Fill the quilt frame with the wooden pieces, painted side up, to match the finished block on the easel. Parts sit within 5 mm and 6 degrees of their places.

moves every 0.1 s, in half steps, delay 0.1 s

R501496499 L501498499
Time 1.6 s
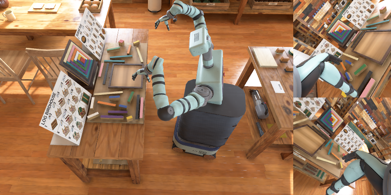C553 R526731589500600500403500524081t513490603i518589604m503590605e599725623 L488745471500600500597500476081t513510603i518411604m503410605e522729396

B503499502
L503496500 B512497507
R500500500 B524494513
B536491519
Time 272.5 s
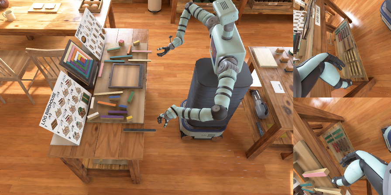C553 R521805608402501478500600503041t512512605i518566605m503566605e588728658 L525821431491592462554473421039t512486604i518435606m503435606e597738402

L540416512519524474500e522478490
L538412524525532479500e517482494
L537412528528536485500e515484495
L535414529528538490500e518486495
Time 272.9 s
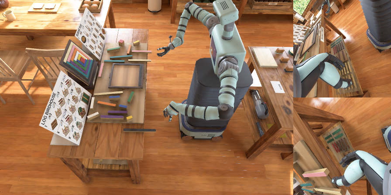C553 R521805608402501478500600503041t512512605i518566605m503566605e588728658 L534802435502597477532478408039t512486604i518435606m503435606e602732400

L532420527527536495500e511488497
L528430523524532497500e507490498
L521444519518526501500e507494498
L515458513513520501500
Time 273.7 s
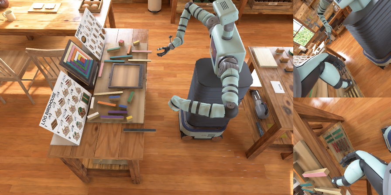C553 R521805608402501478500600503041t512512605i518566605m503566605e588728658 L542782442500600500498500400039t512486604i518435606m503435606e607726398

hold
Rt501503500i500498500m500498500
R508506488497504497500t501504500m500499500
R517518469494512495500t501509499i500495499m500497499
R526530448493518493500t500501500i500499500m500499500
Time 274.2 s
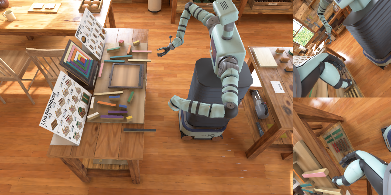C553 R522806607402502480501600502038t513514605i518565605m503565605e587729657 L542782442500600500498500400039t512486604i518435606m503435606e607727399

R534538430488522492500t500507499i500495500m500497500
R539540419485526489500t500498500i500500501m500499500e458576451
R541538416484530488500m500499500e462582444
R537528418482530487500e470578443
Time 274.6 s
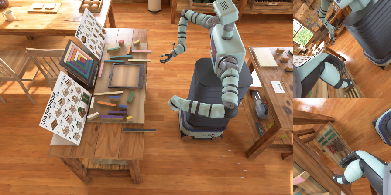C553 R528814593400507496507599493030t513520604i518561605m504563605e579743650 L542782442500600500498500400039t512486604i518435606m503435606e607727399

R533518422484528485500
R528504431484526485500
R523494437482526484500i500500499
R517484445482526484500
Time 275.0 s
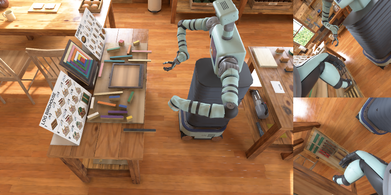C553 R535819576403519516515596478033t513517604i518562606m504563605e574759637 L542782442500600500498500400039t512486604i518435606m503435606e607727399

R512472451484526482500
R507462460482526481500
R501456469482524481500
R499452477483522480500
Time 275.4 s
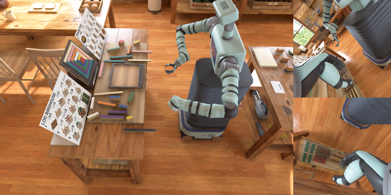C553 R538814565412535531522590462033t513517604i518562605m504563605e571764629 L542782442500600500498500400039t512486604i518435606m503435606e607727399

R497448486483522480500
R493448493482522481500
R492450500481522480500
R490452508481522480500
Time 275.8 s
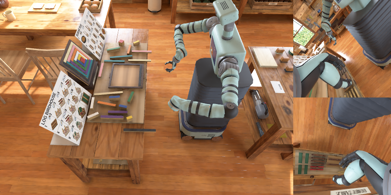C553 R537804561424552539527580446033t513517604i518562605m504563605e566759627 L542782442500600500498500400039t512486604i518435606m503435606e607727399

R492456515481522480500
R494462522479520481500
R494468527476520481500
R497474533476520481500
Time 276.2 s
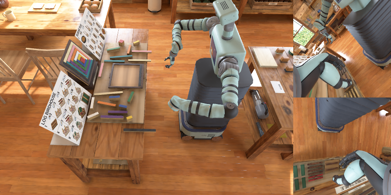C553 R536796564441569541528566430033t513517604i518562605m504563605e566752632 L542782442500600500498500400039t512486604i518435606m503435606e607727399

R500478538476520481500
R505480542476520481500
R509482546476518481500
R514484548476518481500
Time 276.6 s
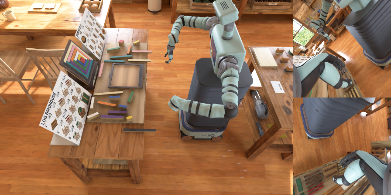C553 R536791572458584534525547415033t513517604i518562605m504563605e573748643 L542782442500600500498500400039t512486604i518435606m503435606e607727399

R518484552476520481500
R521482554476520481500
R525480555476518481500
R530478559478518480500
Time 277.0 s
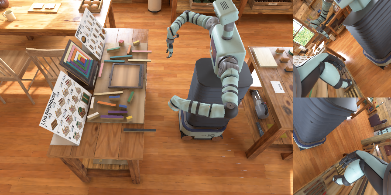C553 R540788582475594522517527405033t513517604i518562605m504563605e586743654 L542782442500600500498500400039t512486604i518435606m503435606e607727399

R533476559479520478500
R532476557481518480500
R531476552482516481500
R526480543485514484500
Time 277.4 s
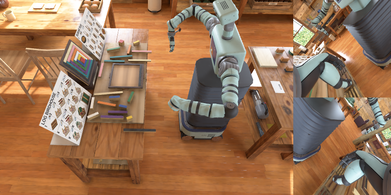C553 R548783594491599508505509401033t513517604i518562605m504563605e601734663 L542782442500600500498500400039t512486604i518435606m503435606e607727399

R520486529491510489500
R511492515494504495500
R505496507
hold
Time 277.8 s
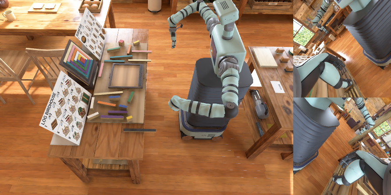C553 R552781601500600500498500400033t513517604i518562605m504563605e609728666 L542782442500600500498500400039t512486604i518435606m503435606e607727399

hold
hold
B504501500
B513504500
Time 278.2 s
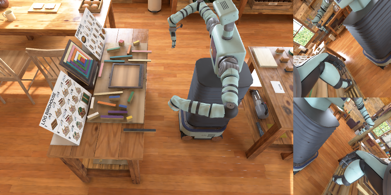C553 R552781601500600500498500400033t513517604i518562605m504563605e609727666 L542782442500600500498500400039t512486604i518435606m503435606e607727399

B524507500
B535511500
B544514500
B551516500
